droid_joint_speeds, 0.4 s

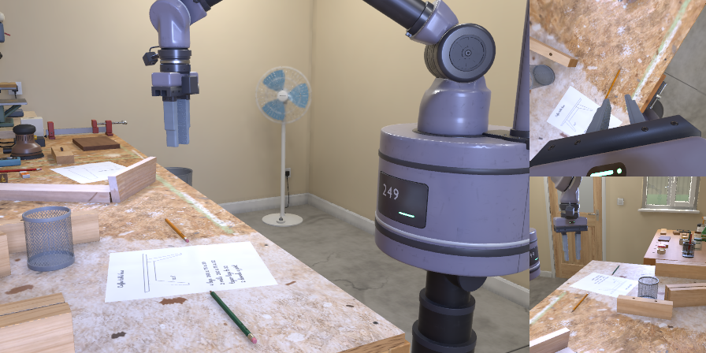R joints 29 50 68 -20 74 1, 542 -278 199, 0 1 -100, -77 -64 0, 32. Torso joints 261. Camera 863 793 368, -43 -87 -22, -90 44 0

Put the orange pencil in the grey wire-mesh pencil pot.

[0.04, 0.40, -0.26, 0.04, -0.17, 0.74, 0.71, 0.000]
